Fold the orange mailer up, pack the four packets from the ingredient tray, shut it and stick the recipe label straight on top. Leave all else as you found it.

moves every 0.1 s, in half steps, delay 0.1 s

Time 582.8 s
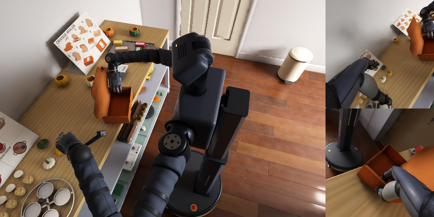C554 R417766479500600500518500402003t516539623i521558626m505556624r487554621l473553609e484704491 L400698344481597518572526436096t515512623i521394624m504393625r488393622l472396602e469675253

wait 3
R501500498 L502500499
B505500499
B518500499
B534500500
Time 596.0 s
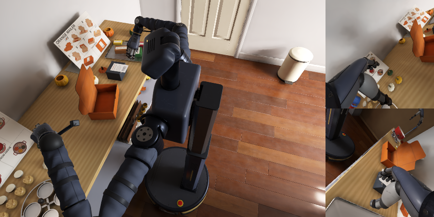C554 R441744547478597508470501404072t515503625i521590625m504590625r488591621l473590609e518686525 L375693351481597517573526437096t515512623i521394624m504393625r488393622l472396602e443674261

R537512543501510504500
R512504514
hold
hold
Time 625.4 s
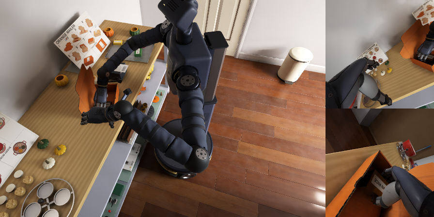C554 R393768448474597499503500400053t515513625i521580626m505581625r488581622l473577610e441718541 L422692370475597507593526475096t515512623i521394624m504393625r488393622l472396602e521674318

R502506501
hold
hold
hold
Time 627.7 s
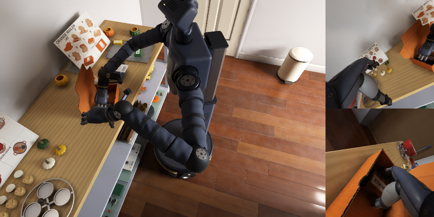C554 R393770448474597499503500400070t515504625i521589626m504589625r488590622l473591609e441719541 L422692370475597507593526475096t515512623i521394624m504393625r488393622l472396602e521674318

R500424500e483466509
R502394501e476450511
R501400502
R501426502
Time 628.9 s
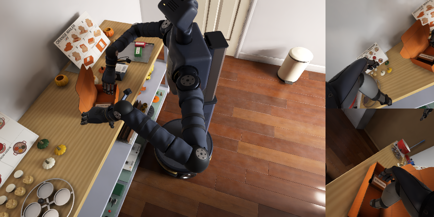C554 R413744469485599500491498400070t515504625i521589626m504589625r488590622l473591609e448707563 L422692370475597507593526475096t515512623i521394624m504393625r488393622l472396602e521674318

R585500605498520485500
R582500610498520485500
R574500610500522487500
R563500609499524489500
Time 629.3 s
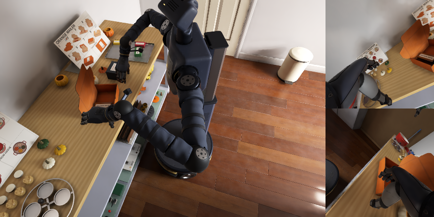C554 R432744492495600500475499403070t515504625i521589626m504589625r488590622l473591609e471695584 L422692370475597507593526475096t515512623i521394624m504393625r488393622l472396602e521674318

R547502606498524491500 L501500498
R532502602499526496500
R516500601501532498500e585402501
R505500602501540498500
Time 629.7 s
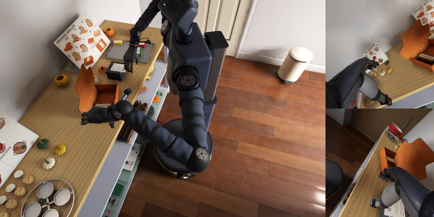C554 R441745516500600500456499410070t515504625i521589626m504589625r488590622l473591609e495668594 L422692370475597507593526475096t515512623i521394624m504393625r488393622l472396602e521674318

R497500606500546500500 L499500502
R497502608501550498500
R496502605501552498500
R494502605502552501500
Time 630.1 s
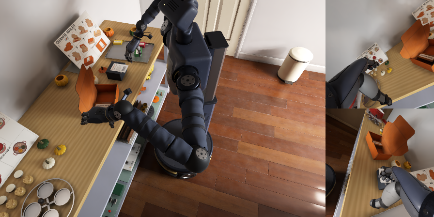C554 R441745539500600499427500432070t515504625i521589626m504589625r488590622l473591609e511652591 L422692370475597507593526475096t515512623i521394624m504393625r488393622l472396602e521674318

R496500605502548501500
R497500606500546500500
R497500606500548500500
R498502604501548498500
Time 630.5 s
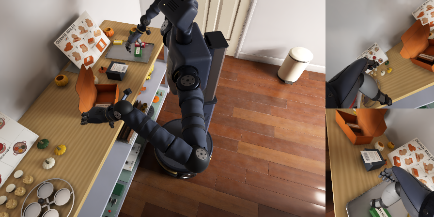C554 R440745563500600499407499464070t515504625i521589626m504589625r488590622l473591609e519645588 L422692370475597507593526475096t515512623i521394624m504393625r488393622l472396602e521674318

R498502604502546499500
R499500602502546501500
R498498568502532501500
R499498525
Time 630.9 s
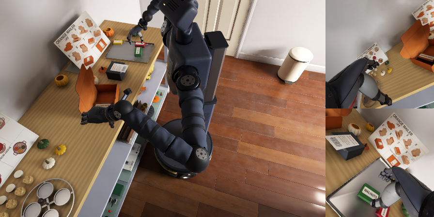C554 R439745585500600500400500499070t515504625i521589626m504589625r488590622l473591609e516638585 L422692370475597507593526475096t515512623i521394624m504393625r488393622l472396602e521674318

L501500498
hold
hold
hold
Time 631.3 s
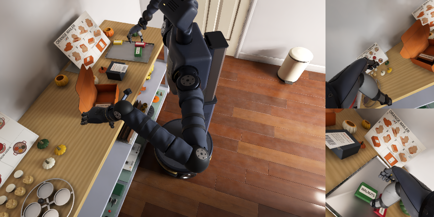C554 R439745586500600500400500501070t515504625i521589626m504589625r488590622l473591609e513635584 L422692370475597507593526475096t515512623i521394624m504393625r488393622l472396602e521674318

hold
R500500500
L500500500
hold
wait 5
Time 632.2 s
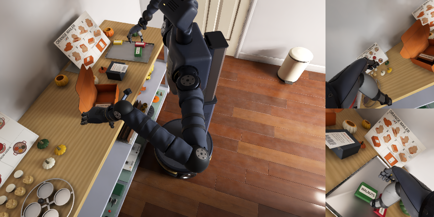C554 R439745586500600500400500500070t515504625i521589626m504589625r488590622l473591609e513635584 L422692370475597507593526475096t515512623i521394624m504393625r488393622l472396602e521674318

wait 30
R499532502t500501500l500501500
R499562502t500504500i500499500m500499500
R498568501t500501500i500500499m500500501
R497562503t500505500i500498500m500498500
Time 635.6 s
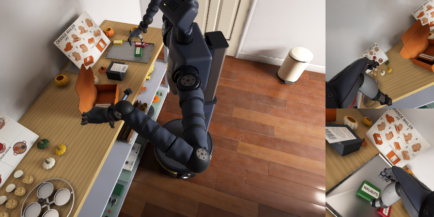C554 R439754586500600500400500500068t515506625i521589626m504588625r488590622l473591608e504636585 L422692370475597507593526475096t515512623i521394624m504393625r488393622l472396602e521674318

R501556502t500499500i500501500m501500500
R504548499
R502540499i500501500m500501500
R498534499
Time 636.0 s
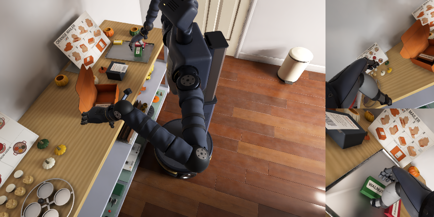C554 R439766586500600500400500500068t515506625i521589625m504588625r488590622l473591608e495644588 L422692370475597507593526475096t515512623i521394624m504393625r488393622l472396602e521674318

R498526501500500500500
R500520500
hold
hold
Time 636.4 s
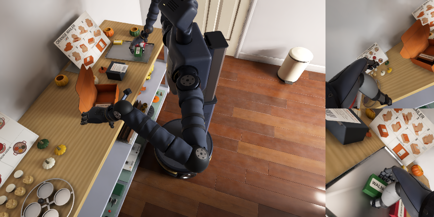C554 R439771586500600500400500500069t515505625i521589625m504588625r488590622l473591608e493650590 L422692370475597507593526475096t515512623i521394624m504393625r488393622l472396602e521674318

hold
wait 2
Rt500506500i500493500m500492500r500493500l500491501
Rt500510500i500488500m500488500r500489500l500488501
Rt500510500m500494500r500489500l500495500
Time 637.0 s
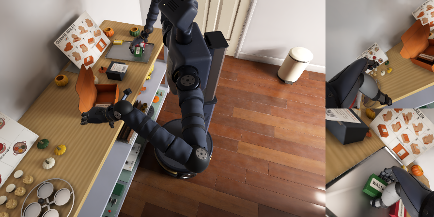C554 R439771586500600500400500500066t515506625i521587625m504587625r488588622l473588609e493650590 L422692370475597507593526475096t515512623i521394624m504393625r488393622l472396602e521674318

Rt500503500m500496500r500495500l500497500
Ri500499500m500499500r500495500l500496500
Rt500511498i500495499m500497499r500498500
Rt501520497i500491499m500496499r500498499
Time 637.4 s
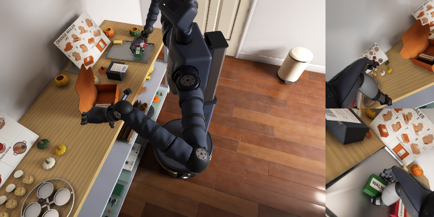C554 R439771586500600500400500500053t515511625i521579626m504579625r488578622l473579609e493650590 L422692370475597507593526475096t515512623i521394624m504393625r488393622l472396602e521674318

Rt500521497i500490499m500495499r500497499
R500490500t500522496i499487498m500492499
R500470500m500491499r500497500e516478494
R500440500
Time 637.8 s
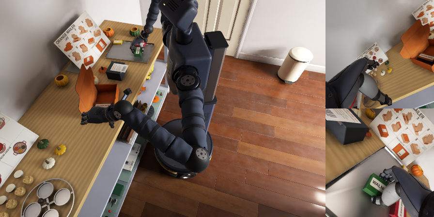C554 R439771586500600500400500500050t516514624i521578625m504578625r488578622l473578609e493649590 L422692370475597507593526475096t515512623i521394624m504393625r488393622l472396602e521674318

R501404498t500520497m501493499
R502398494500498500500t499519497i500489498
R502426486500494500500t499518498i500489499
R502458465498484499500t499517498i500490499m500494499
